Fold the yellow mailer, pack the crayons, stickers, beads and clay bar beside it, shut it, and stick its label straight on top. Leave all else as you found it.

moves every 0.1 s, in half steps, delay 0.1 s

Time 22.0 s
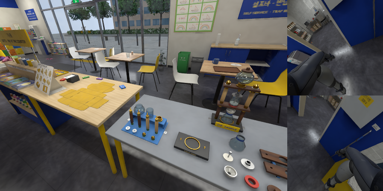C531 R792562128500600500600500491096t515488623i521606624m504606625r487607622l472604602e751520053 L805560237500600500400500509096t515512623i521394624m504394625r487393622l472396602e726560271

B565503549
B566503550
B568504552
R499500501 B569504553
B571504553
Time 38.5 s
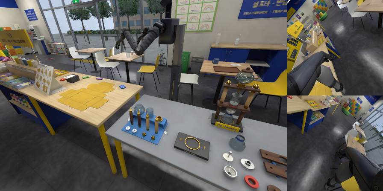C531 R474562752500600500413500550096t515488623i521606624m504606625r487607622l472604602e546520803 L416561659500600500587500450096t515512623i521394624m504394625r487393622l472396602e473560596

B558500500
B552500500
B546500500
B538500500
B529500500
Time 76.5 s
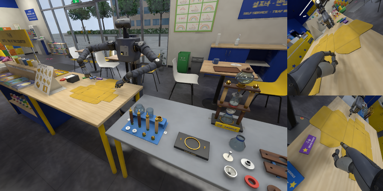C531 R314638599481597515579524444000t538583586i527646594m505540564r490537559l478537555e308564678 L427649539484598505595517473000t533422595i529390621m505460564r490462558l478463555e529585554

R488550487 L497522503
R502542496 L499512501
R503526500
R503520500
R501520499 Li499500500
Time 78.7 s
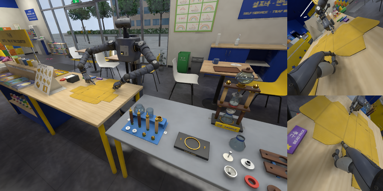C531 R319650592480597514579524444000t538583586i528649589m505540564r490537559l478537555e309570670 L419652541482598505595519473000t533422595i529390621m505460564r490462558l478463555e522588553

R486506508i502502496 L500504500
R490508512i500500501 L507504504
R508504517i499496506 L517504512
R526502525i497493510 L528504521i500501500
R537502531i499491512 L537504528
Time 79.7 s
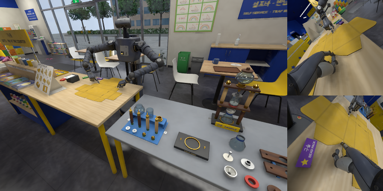C531 R332650605482598512578522441000t538583586i528645595m505540564r490537559l478537555e309568683 L433652552482598505594519473000t533422595i528389621m505460564r490462558l478463555e536584559

R548510545i506489511e501492518 L548504537500504497500i501505502
R547510544i502489511e501492518 L547504535
R547510547505498506500i497491510 L546504537i502505501
R545510545i493491509 L543504537
R543512542505500506500i492492508 L541504535500504497500
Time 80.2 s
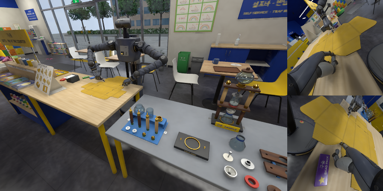C531 R345650616483598512578521440000t538583586i525644597m505540564r490537559l478537555e310565690 L445652561482598505594518472000t533422595i529391621m505460564r490462558l478463555e546578565

R538512541i497494506 L539504532
R534512539i505493507 L534504531i501504502
R529510536i510494507 L530504529
R524508535507498507500i510493508 L526504525
R515508524i509491509 L518504519i501504501
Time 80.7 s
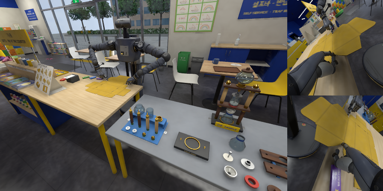C531 R354651625483598513577521439000t538583586i524645595m505540564r490537559l478537555e311564695 L454652569483598505594518471000t533422595i529390621m505460564r490462558l478463555e552573570

R507508513i509490510 L510504510
Ri509489511 L506504503499502499500
Ri509490510 L503504500i501503501
Ri508490510
R498502507i506489510 L503498497
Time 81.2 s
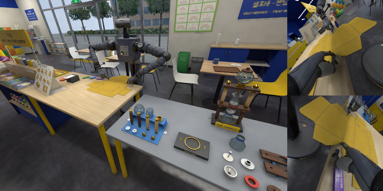C531 R354650625483598513576521439000t538583586i529644596m505540564r490537559l478537555e311563696 L454652570482598505594518470000t533422595i529390621m505460564r490462558l478463555e553572570

R494488505i503489511 L502486493500502497500
R487474504505498506500i497490510 L498472486
R484462504i491496504 L495460483500502500500i499499500
R484444507501500504500i492505495 L488448478i499497499
R481426515i497508492 L482436473
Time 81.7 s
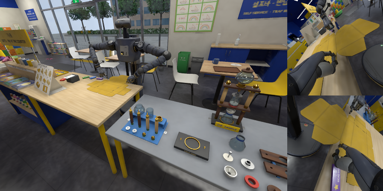C531 R351641627481597515576524440000t538583586i525636604m505540564r490537559l478537555e312560700 L453643566483598506593518469000t533422595i529392622m505460564r490462558l478463555e554569570

R483436516i501507493 L481428468
R491470508 L481426468e493482487
R499494501 L484444474
L492474486
Ri501500500
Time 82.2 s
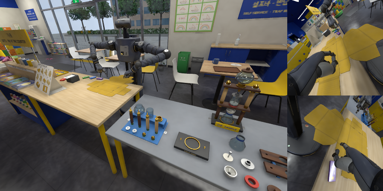C531 R349633629481597515576525440000t538583586i526643597m505540564r490537559l478537555e314556705 L449628559483598506593518469000t533422595i529390621m505460564r490462558l478463555e552566568

hold
hold
Lt500502502i499500500m500500501
Lt499516516i497501501m500501513r500502504l500500501
Lt494542529i495503502m500489541r499501529l502505511
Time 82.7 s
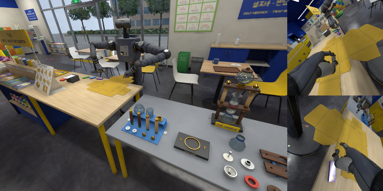C531 R349633629480597515576525440000t538583586i527643597m505540564r490537559l478537555e314556705 L449628559483598506593518469000t533426600i528391622m505461567r490463559l478463555e552566568

Lt487567527i494504503m499458556r497473558l500494540
R500500500 Lt487565514i495505503m499436544r498439555l495460552
Lt488549500i497502501m499447518r498431529l493434533
Lt493526496l495442505
Lm500491499l498474495
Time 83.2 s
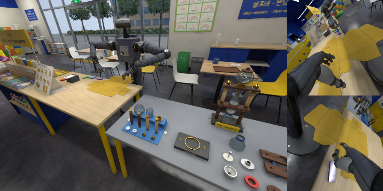C531 R349633629480597515576525440000t538583586i527643597m505540564r490537559l478537555e314556705 L449628559483598506593518469096t516508624i521395624m504397626r488397623l472406607e552566568

Ll500492496
Lm500498500r500499499l499496498
Lt500501500l499496498
Ll500498499
Ll500499500
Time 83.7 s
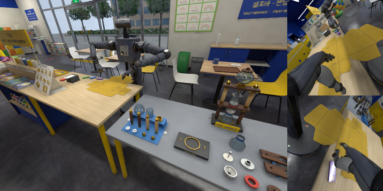C531 R349633629480597515576525440000t538583586i527643597m505540564r490537559l478537555e314556705 L449628559483598506593518469096t515512623i521395624m504394626r487393621l472396602e552566568

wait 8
Re500500500
Re500500500
Re500500500
Re500500500
Re500500500
Re500500500
Re500500500
Re508536512
Re512552519
Re519572526
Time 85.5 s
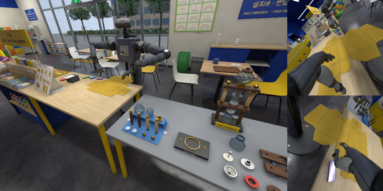C531 R350633629480597515577525441000t538583586i527643597m505540564r490537559l478537555e314557705 L449628559483598506593518469096t515512623i521395624m504394626r487393621l472397603e552566568

Re531600536
Re545626548
Re561648556
Re573658557
Re576642552
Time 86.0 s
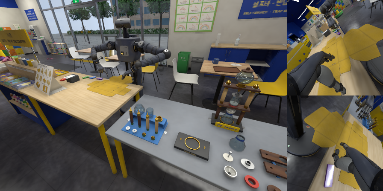C531 R352633626481597513579523444000t538583586i527643597m505540564r490537559l478537555e318577707 L449628559483598506593518469096t515512623i521395624m504394626r487393621l472397603e552566568

hold
hold
R499498496501500501500
hold
R500500500
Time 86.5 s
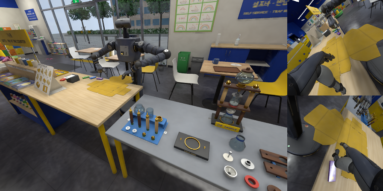C531 R349633629481597515576525440000t538583586i527643597m505540564r490537559l478537555e325587711 L449628559483598506593518469096t515512623i521395624m504394626r487393621l472397603e552566568

R501508513497500497500e521516516 L493502496503504497500
R502524534492500491500e561542550 L478506482507510493500
R503536552489500486500e586542573 L466508469512516489500
R502546564486502483500 L457508463515518486500
R502552572485502481500 L450510459517520484500
